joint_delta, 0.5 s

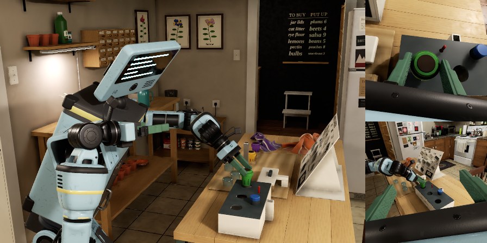R joints 39 53 63 144 -64 78 3, 294 -316 416, 72 69 -7, 69 -71 15, 110. L joints 107 31 -81 110 -137 70 61, 594 44 146, 68 -28 -67, -38 -93 0, 49. Torso joints 409. Base. Camera 475 -1387 703, -8 97 -24, 100 8 -2

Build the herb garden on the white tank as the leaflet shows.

R500501500500500500500500 L477500477492463473516494 B500500500
